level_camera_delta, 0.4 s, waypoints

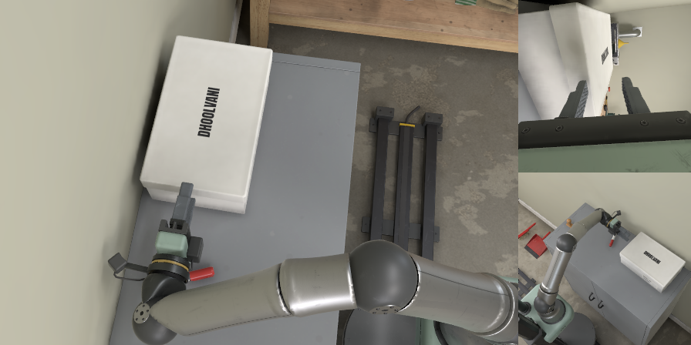R -118 987 319, 16 16 97, 2 -99 16, 47. Camera 1133, 1 94 35, 100 -1 0

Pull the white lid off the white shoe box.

R501539502500500500500
